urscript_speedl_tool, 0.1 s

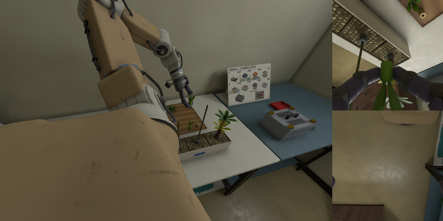R 381 308 -184, 0 100 0, -23 0 97, 126, tips 0 -74 146, 0 74 147. L 118 358 469, 44 87 -22, 46 0 89, 9, tips 0 12 145, 0 -13 146. Base. Head 77 40. Camera 615, 0 65 76, 100 0 0

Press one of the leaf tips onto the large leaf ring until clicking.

speedl(in_tool([-0.006, 0.002, 0.002, 0.00, 0.00, 0.00]), a=5) # right
rq_move(0) # right
set_thumb([0.000, 0.000, 0.000]) # right
set_index([0.000, 0.000, 0.000]) # right
speedl(in_tool([-0.218, 0.042, 0.052, -0.09, -0.01, -0.03]), a=5) # left
rq_move(255) # left
set_thumb([0.000, 0.059, 0.039]) # left
set_index([0.000, -0.080, 0.060]) # left
set_base([0.000, 0.000, 0.00])
set_head([0.00, 0.00])
